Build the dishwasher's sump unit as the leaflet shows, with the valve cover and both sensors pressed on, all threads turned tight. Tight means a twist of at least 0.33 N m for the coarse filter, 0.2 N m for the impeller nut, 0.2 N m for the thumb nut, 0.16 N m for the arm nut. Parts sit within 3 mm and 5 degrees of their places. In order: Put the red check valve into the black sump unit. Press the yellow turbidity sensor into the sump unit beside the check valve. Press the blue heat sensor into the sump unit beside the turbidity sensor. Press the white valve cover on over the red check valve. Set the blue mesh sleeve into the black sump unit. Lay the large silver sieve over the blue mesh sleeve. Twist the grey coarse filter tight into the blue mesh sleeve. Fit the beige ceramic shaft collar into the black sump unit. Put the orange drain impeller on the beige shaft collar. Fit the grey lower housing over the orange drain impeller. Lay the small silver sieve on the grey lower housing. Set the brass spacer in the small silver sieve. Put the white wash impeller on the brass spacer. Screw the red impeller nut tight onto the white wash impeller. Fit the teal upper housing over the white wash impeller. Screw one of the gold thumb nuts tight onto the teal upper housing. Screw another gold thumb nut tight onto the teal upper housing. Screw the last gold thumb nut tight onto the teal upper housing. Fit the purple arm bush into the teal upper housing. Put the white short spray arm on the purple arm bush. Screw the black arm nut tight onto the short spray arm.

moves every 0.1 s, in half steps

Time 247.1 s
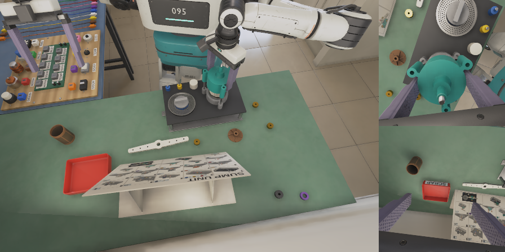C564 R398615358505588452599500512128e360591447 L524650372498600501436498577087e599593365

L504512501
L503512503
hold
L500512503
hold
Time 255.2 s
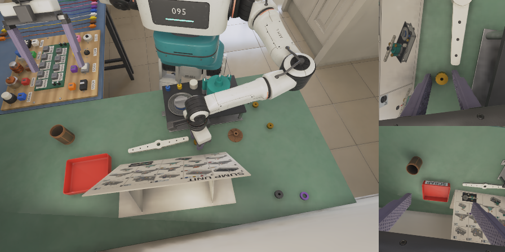C564 R398615358505588452599500512128e360591447 L503693327500600500459500591044e574615349

hold
hold
hold
hold
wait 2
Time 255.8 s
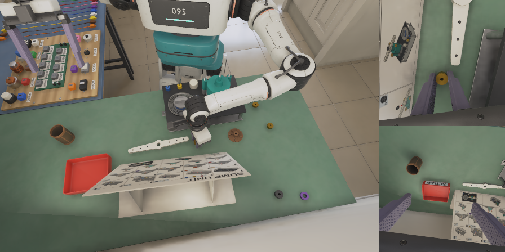C564 R398615358505588452599500512128e360591447 L503693327500600500459500591024e574615349

L501478501e503482500
L504454504500496500500
L510434513500488500500
L517422523500478500500
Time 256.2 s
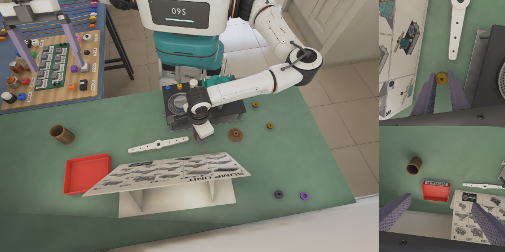C564 R398615358505588452599500512128e360591447 L504682329500600500453500588024e576610350

L525416534500468500500
L534416543501460499500
L536420548501454499500
L539424551501450499500
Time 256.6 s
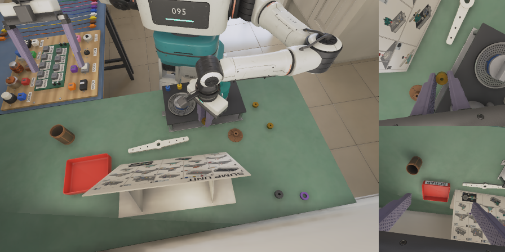C564 R398615358505588452599500512128e360591447 L511664338500600499428500569024e584602353

L542424554501448499500
L541424555503446500500e538458530
L541426555503446500500e539456534
L542432554501446499500
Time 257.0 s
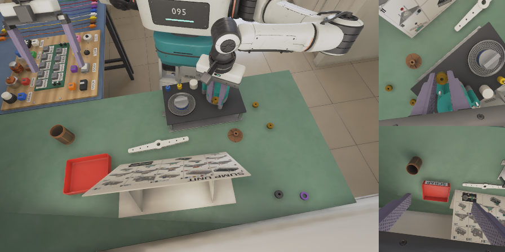C564 R398615358505588452599500512128e360591447 L520648350500600499406500535024e593593360

L539458551501450499500
L534490546503458500500
L521518527503474500500
L508530511501490499500
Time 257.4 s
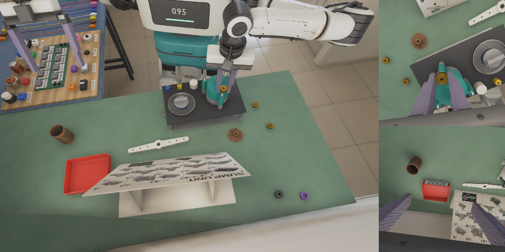C564 R398615358505588452599500512128e360591447 L527647358500600500401500510024e600591366

L500522503
L499508499500500500500
L500500500
hold
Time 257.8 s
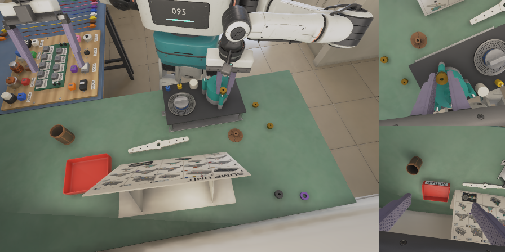C564 R398615358505588452599500512128e360591447 L527649358500600500400500510024e600592366

hold
L500502497
L500506497
L500510500
L500512500
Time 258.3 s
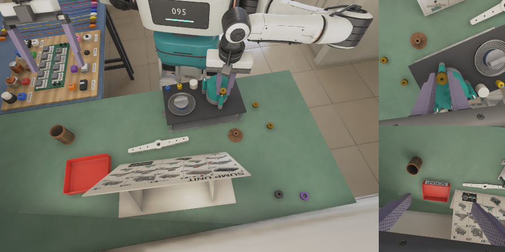C564 R398615358505588452599500512128e360591447 L526650358500600500400500510024e600593365

L500512500
L500510500
L500510500
L500512500
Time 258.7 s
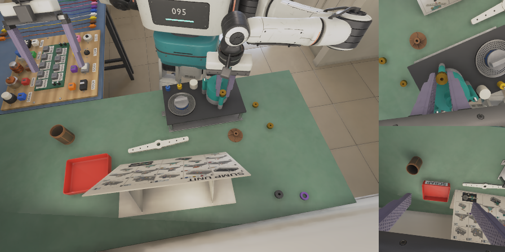C564 R398615358505588452599500512128e360591447 L527652358500600500400500510024e601594365

L500510500
hold
hold
L500502500500544500500
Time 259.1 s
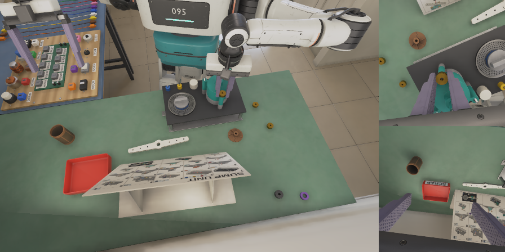C564 R398615358505588452599500512128e360591447 L526653358500600500401500514024e601594365

L500502500500590500500
L500502500500608500500e500508497
L500500500500608500500
L500500500500608500500
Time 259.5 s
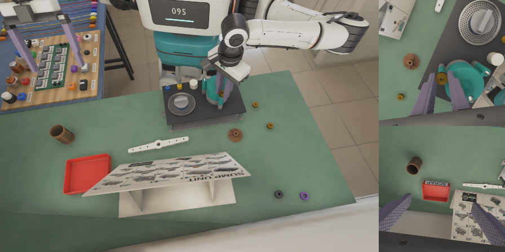C564 R398615358505588452599500511128e360591447 L526653358500600500440500580024e600596364

L500500500500608500500
L500500500500608500500
L500500500500608500500e500510497
L500500500500608500500
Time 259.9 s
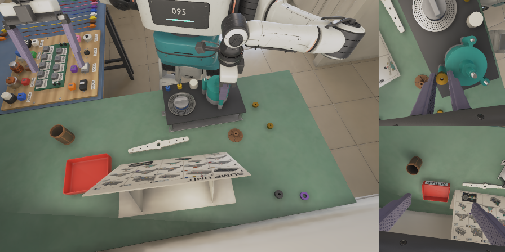C564 R398615358505588452599500512128e360591447 L526653358500600500518500598024e600600363

L500500500500608500500
L500500500500608500500e497508497
L500500500500608500500
L500500500500608500500
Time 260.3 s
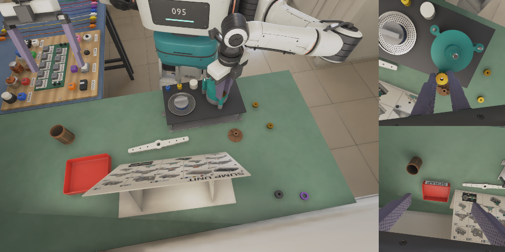C564 R398615358505588452599500512128e360591447 L526653358500600500584500555024e600602363

L500500500500608500500
L500500500500608500500e497508497
L500500500500608500500
L500500500500608500500
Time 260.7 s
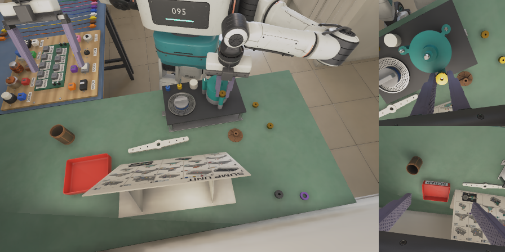C564 R398615358505588452599500512128e360591447 L526653358500600500597500477024e599604362

L500500500500608500500e497498500
L500500500500608500500e500488503
L500500500500604500500
L500500500500584500500
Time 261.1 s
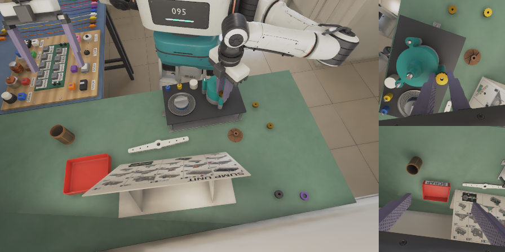C564 R398615358505588452599500512128e360591447 L526653358500600500553500415024e599605362

L500500500500562500510
L500500500500538500508e501496501
L500500500500518500500
L500500500500506500500
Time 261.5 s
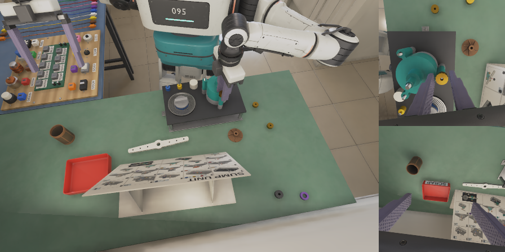C564 R398615358505588452599500511128e360591447 L526653358500600500530500405032e599605362

L500500500500502500500
hold
hold
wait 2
L500500500500456500500
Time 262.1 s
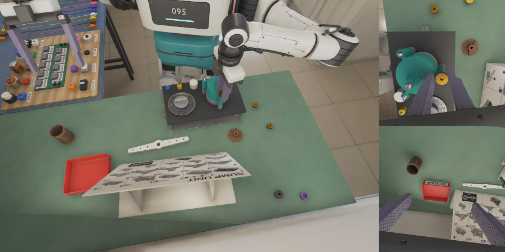C564 R398615358505588452599500511128e360591447 L526653358500600500534500406032e599605362

L500500500500410500500
L500500500500394500500
L500500500500394500500
L500500500500392500500e504486504
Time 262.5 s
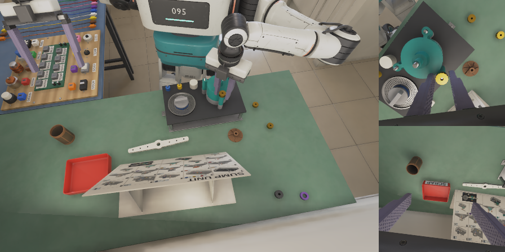C564 R398615358505588452599500511128e360591447 L526653358500600500591500458032e599603362

L500500500500392500500
L500498500500394500500
L500500500501394501500e507486507
L500500500500392500500
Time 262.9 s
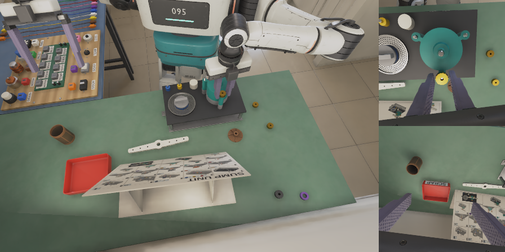C564 R398615358505588452599500512128e360591447 L527653358500600500593500537032e600600363

L500500500500392500500
L500500500499394501500
L500500500499394501500
L500500500500392500500e503484506
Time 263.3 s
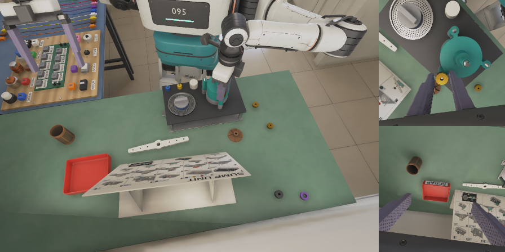C564 R398615358505588452599500512128e360591447 L526653358500600500538500593032e600598364

L500500500500392500500
L500500500500394500500
L500500500500394500500
L500500500500392500500e503484506
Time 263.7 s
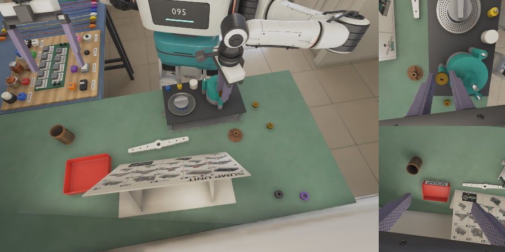C564 R398615358505588452599500512128e360591447 L526653358501600500459500591032e600596365

L500500500499392501500
L500500500499394501500
L500500500500394500500
L500500500500394500500e499484504
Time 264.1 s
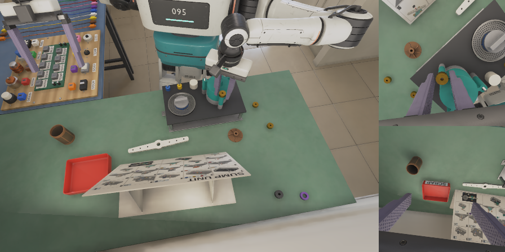C564 R398615358505588452599500512128e360591447 L526653358500600500406500533032e601593366

L500498500500394500500
L501500501500392500500
L500500500500392500500e500484506
L500500500500394500500
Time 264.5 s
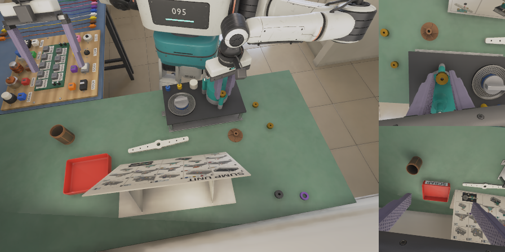C564 R398615358505588452599500512128e360591447 L527653358500600500411500455032e601589367

L500500500500398500500
L500500500500416500500
L500500500500438500480
L500500500500462500500
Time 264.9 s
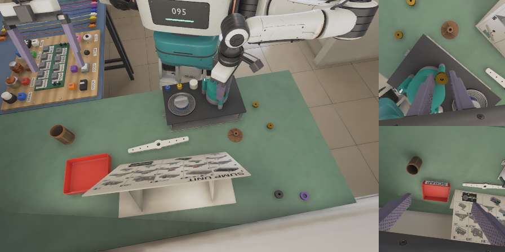C564 R398615358505588452599500512128e360591447 L526653358500600500449500414032e601588368

L500500500500482500500
hold
hold
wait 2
L500500500500544500500e500500500
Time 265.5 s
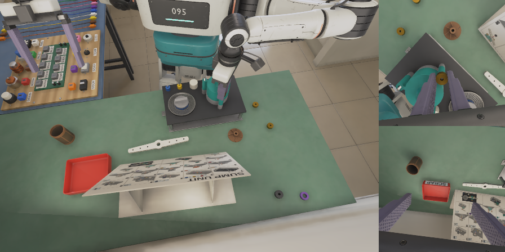C564 R398615358505588452599500512128e360591447 L526653358500600500453500412024e601587368

L500500500500590500500
L500500500500608500500
L500500500500608500500
L500500500500608500500e500508497
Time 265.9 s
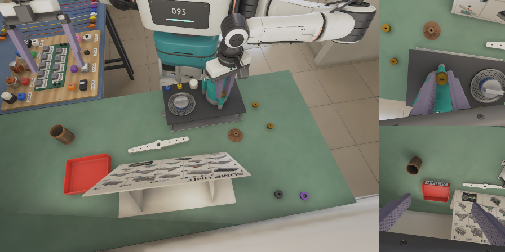C564 R398615358505588452599500512128e360591447 L526653358500600500406500466024e601590367

L500500500500608500500
L500500500500608500500
L500500500500608500500
L500500500500608500500
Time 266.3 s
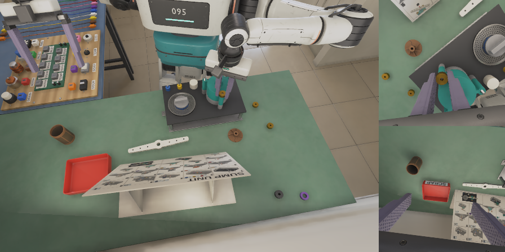C564 R398615358505588452599500512128e360591447 L526653358500600500411500545024e601593366

L500500500500608500500e500508497
L500500500500608500500
L500500500500608500500
L500500500500608500500
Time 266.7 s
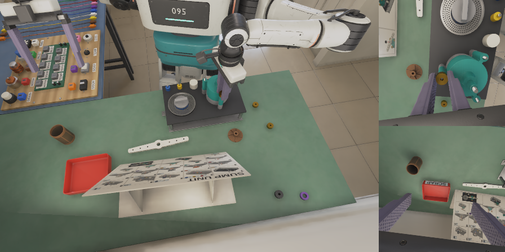C564 R398615358505588452599500512128e360591447 L526653358500600500472500596024e601595365

L500500500500608500500e500510497
L500500500500608500500
L500500500500608500500
L500500500500608500500
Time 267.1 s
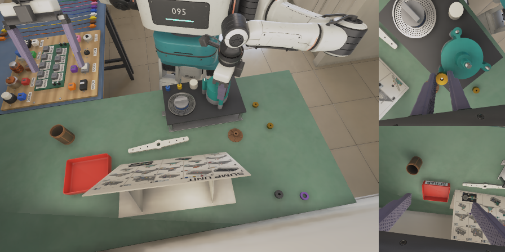C564 R398615358505588452599500512128e360591447 L526653358500600500551500586024e600598364

L500500500500608500500e497508497
L500500500500608500500
L500500500500608500500
L500500500500608500500
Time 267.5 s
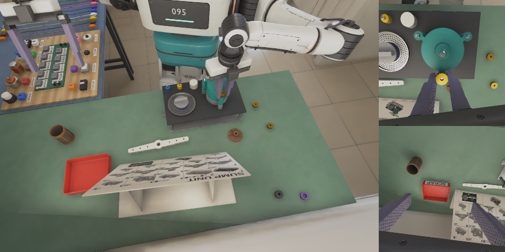C564 R398615358505588452599500512128e360591447 L526653358500600500598500522024e600601363

L500500500500608500500e497506497
L500500500500608500500
L500500500500608500500
L500500500500608500500
